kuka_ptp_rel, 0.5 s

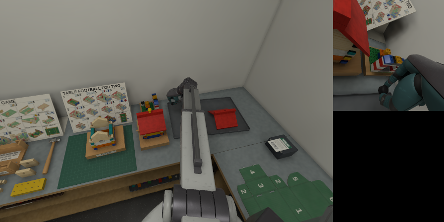R joints 40 85 156 34 -66 -79, 637 -372 170, 6 -13 -99, 89 45 0, 0, tips 15 33 122, 16 61 122, 7 32 75, -8 29 68, -17 31 60. Torso joints 713. Base. Head -36 46. Camera 19 123 912, 56 -40 -72, -58 -81 0

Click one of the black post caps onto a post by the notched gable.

PTP_REL {A1 -10.47, A2 4.31, A3 -60.9, A4 -9.28, A5 6.21, A6 22.27}
